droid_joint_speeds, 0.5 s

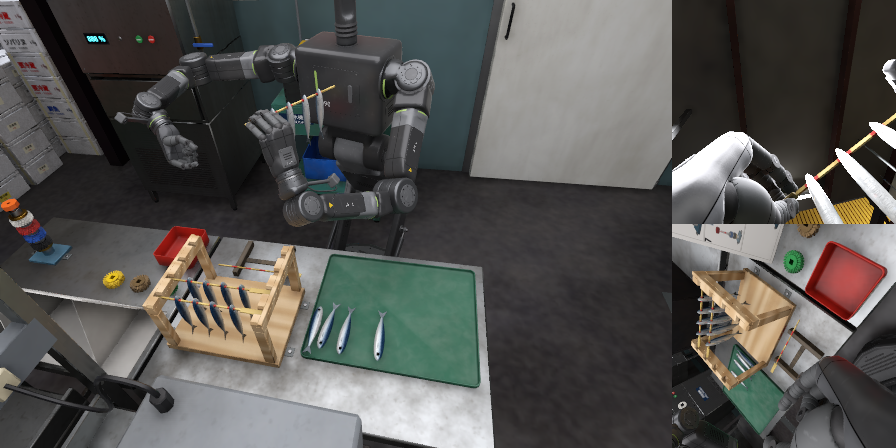R joints 74 75 -73 96 139 -62 83, 448 -253 310, -4 100 5, 38 6 -92, 16, tips 15 25 124, 15 69 126, 6 43 74, -10 40 66, -21 39 59. L joints 49 11 -27 76 -12 73 101, 435 21 469, -38 -90 22, 1 -24 -97, 0, tips 15 -40 124, 21 -54 125, 3 -52 125, -13 -50 121, -27 -51 109. Torso joints 381. Base. Camera 1030 577 876, -61 -40 -68, -49 87 -7

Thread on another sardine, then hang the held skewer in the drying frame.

[0.00, 0.00, 0.00, 0.00, 0.00, 0.00, 0.00, 0.83, 0.000, 0.000, 0.000, 0.000, 0.000, 0.000, 0.000, 0.000, 0.000, 0.000, 0.000, 0.000, 0.000, 0.000, 0.000, 0.00, 0.00, 0.00, 0.00, 0.00, 0.00, 0.00, 1.00, 0.000, 0.000, 0.000, 0.000, 0.000, 0.000, 0.000, 0.000, 0.000, 0.000, 0.000, 0.000, 0.000, 0.000, 0.000, 0.000, 0.006, -0.036, -0.008]
